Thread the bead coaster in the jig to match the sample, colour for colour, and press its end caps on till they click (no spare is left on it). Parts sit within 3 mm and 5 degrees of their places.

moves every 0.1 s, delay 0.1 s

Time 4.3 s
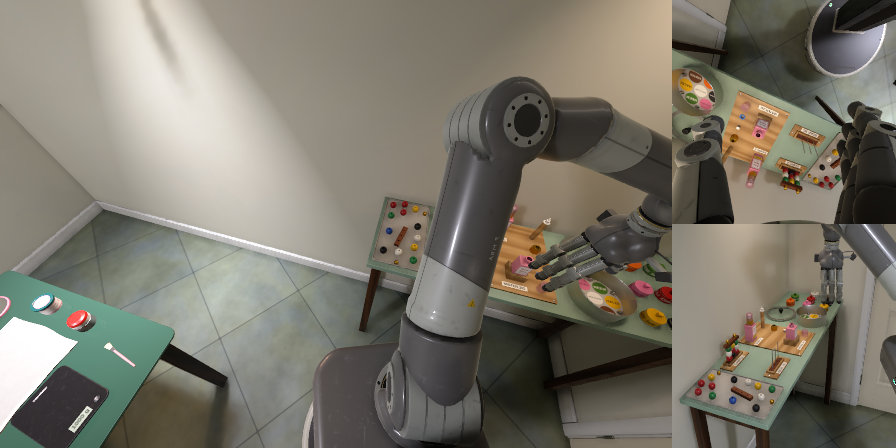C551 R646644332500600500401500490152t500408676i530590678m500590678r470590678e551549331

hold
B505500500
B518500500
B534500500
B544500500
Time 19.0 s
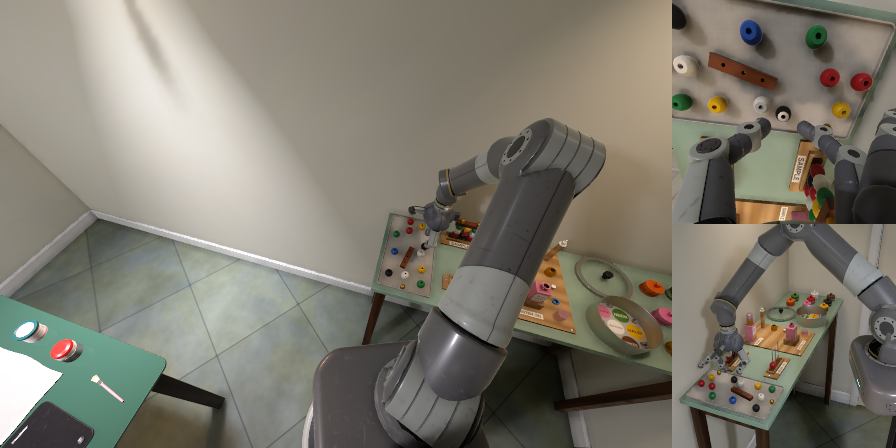C551 R585705400500600500520500598033t500471676i530623659m500528678r470624658e579564333

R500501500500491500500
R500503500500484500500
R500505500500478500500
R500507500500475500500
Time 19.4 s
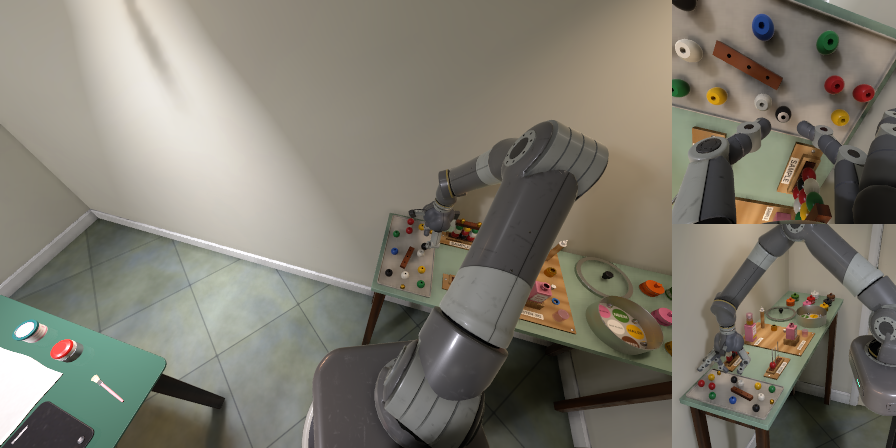C551 R586706400500600500507500600033t500471676i530623659m500528678r470624658e580565333

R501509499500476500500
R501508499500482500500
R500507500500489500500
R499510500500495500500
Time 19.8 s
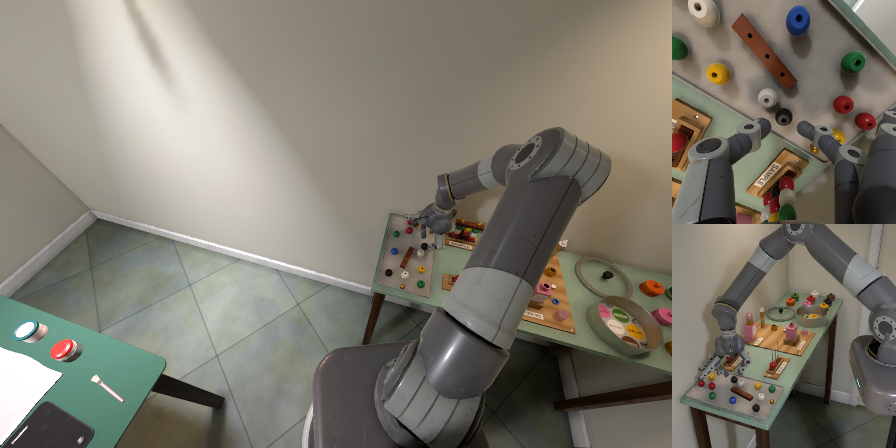C551 R586709400500600500471500596033t500471676i530623659m500528678r470624658e583568333

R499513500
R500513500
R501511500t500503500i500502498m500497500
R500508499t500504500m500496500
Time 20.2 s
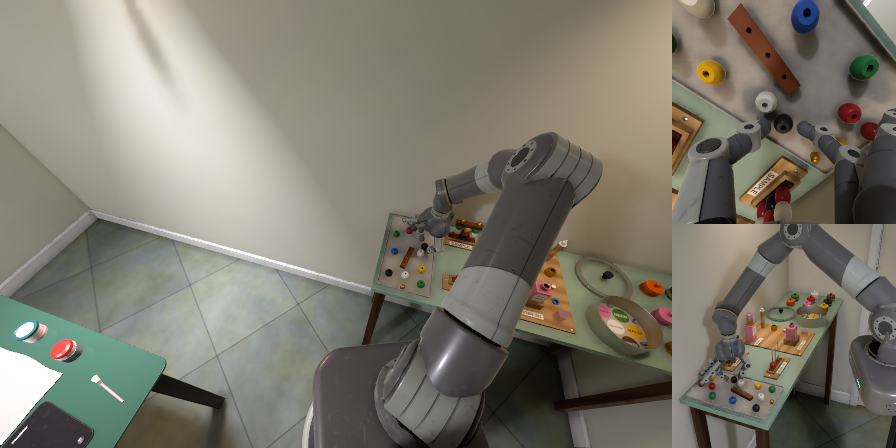C551 R586715400500600500468500595033t500471676i530623659m500528678r470624658e584571335

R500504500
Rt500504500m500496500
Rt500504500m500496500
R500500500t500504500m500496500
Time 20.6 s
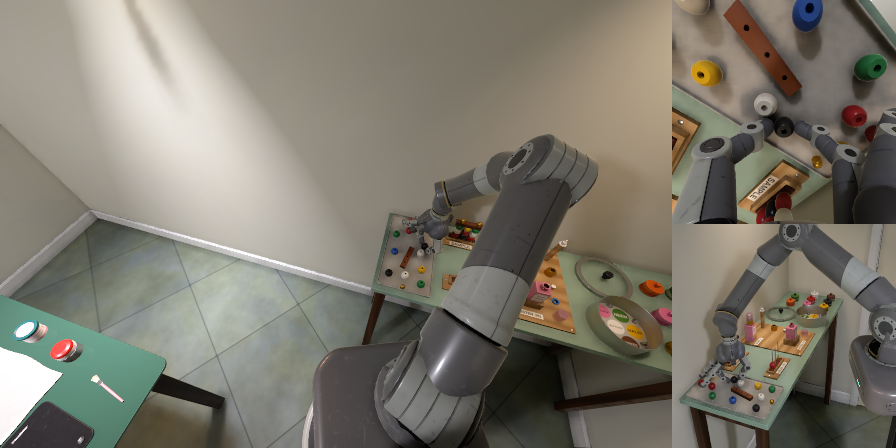C551 R586716400500600500469500595025t500475676i530622659m500524678r470624658e584573336

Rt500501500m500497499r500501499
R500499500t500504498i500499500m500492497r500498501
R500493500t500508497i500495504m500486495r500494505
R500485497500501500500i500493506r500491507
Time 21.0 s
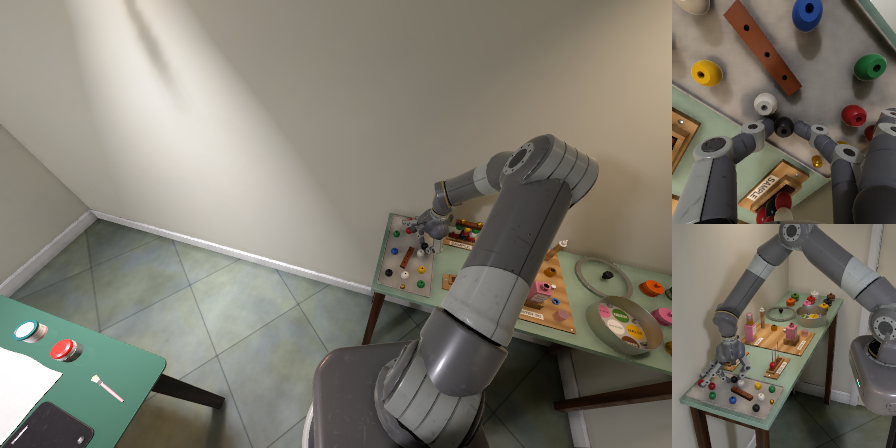C551 R586716400500600500469500595023t500476676i530620662m500522678r470620661e584572336

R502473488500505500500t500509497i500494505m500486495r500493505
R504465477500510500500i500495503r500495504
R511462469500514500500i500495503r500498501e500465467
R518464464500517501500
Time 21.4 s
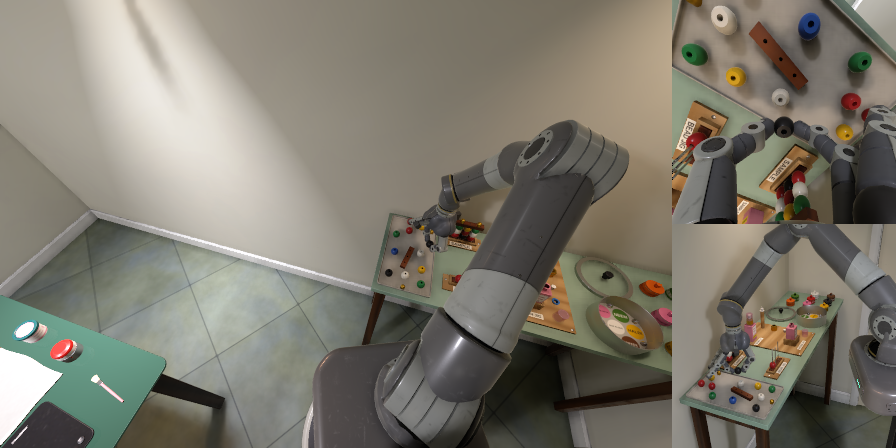C551 R587703393501600500479500598021t500476675i530609670m500521677r470608670e583563329

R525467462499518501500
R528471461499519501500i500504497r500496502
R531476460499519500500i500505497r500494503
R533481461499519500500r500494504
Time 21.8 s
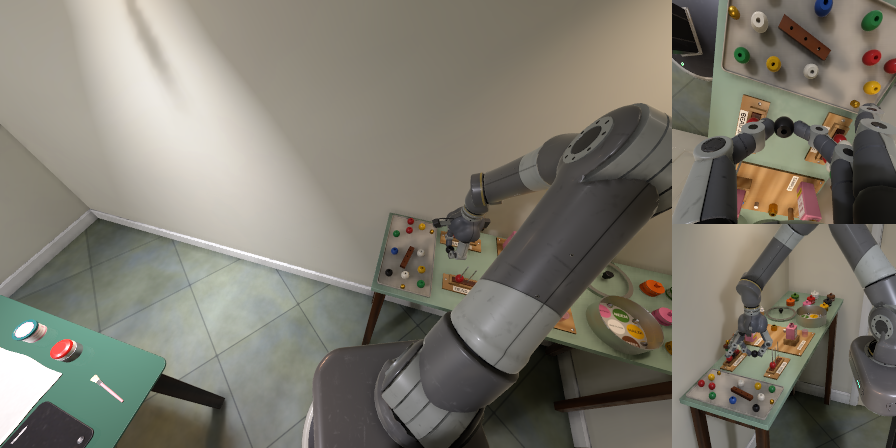C551 R598689377500600501506499600021t500476675i530603674m500521677r470606671e583549313

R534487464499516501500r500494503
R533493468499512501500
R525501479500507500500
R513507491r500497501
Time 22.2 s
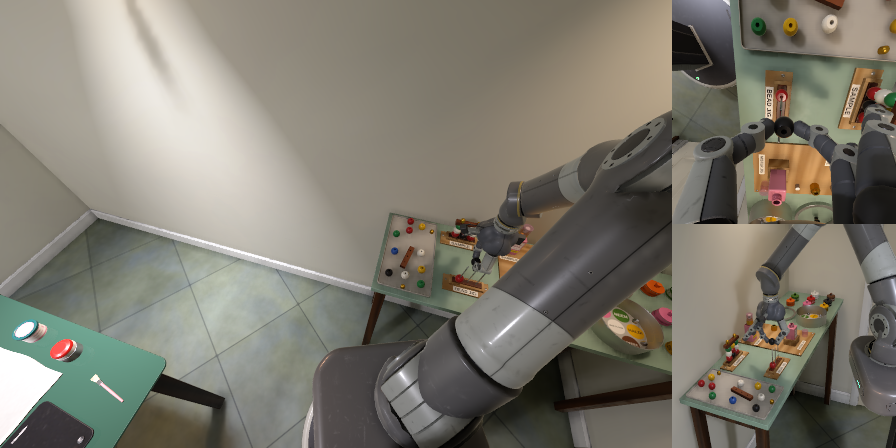C551 R613684362500600500528500596021t500476675i530608670m500521677r470599675e584543302

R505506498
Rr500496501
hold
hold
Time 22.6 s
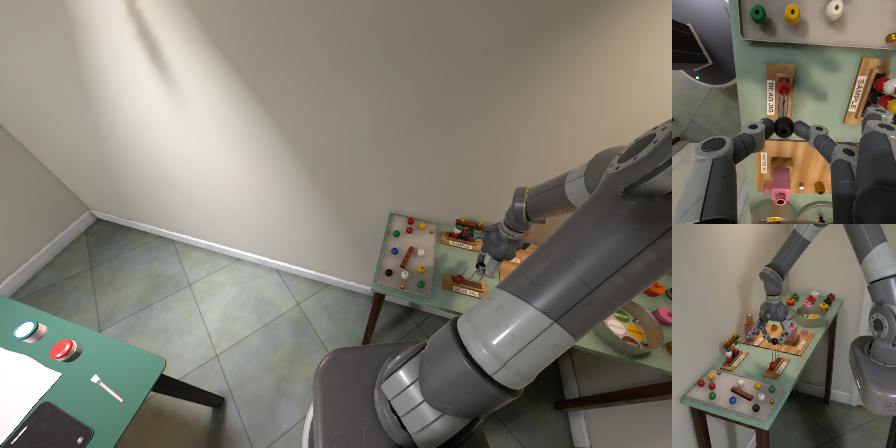C551 R615687361500600500528500596021t500476675i530608670m500521677r470595676e586544301

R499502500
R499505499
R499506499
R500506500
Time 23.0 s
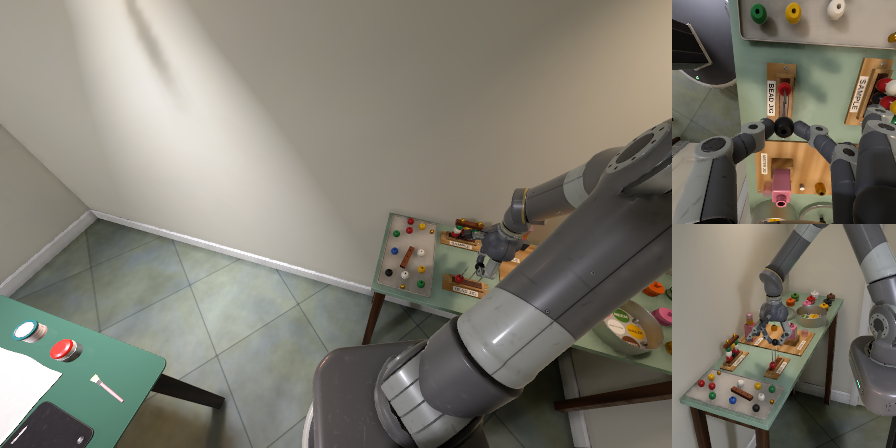C551 R615688361500600500528500596021t500476675i530608670m500521677r470594676e586544302

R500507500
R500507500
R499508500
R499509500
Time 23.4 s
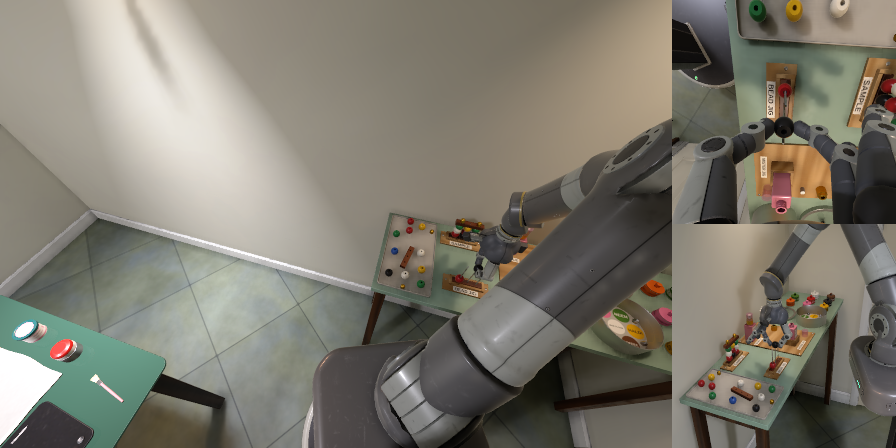C551 R615691361500600500528500596021t500476675i530608670m500521677r470594676e587546303

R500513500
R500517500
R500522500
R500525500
